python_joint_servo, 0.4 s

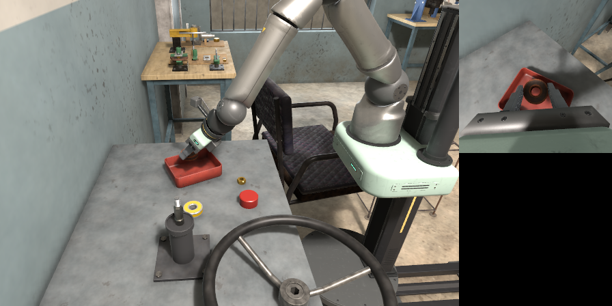R joints -17 37 -4 112 -87 28 -52, 625 31 76, 54 -38 -75, -57 -82 0, 50. Torso joints 485. Base. Camera 566 852 589, -6 -84 -54, -100 8 0
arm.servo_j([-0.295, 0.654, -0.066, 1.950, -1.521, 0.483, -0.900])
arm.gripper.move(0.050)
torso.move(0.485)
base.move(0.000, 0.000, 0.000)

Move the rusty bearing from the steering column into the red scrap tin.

arm.servo_j([-0.302, 0.671, -0.071, 1.952, -1.549, 0.480, -0.863])
arm.gripper.move(0.040)
